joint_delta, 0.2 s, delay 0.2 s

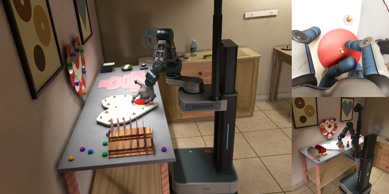R joints 31 -99 17 138 36 35 -153, 434 35 28, 36 -40 -85, -89 -42 -18, 127, tips 0 -75 158, 29 0 157, 0 71 156, 23 0 98. Torso joints 577. Base. Camera 240 1659 793, 9 -91 -41, -99 -6 -9

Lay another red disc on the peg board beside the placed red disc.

R500491473509507519495504t500500499i500500500m500504501r500500500 B500500500
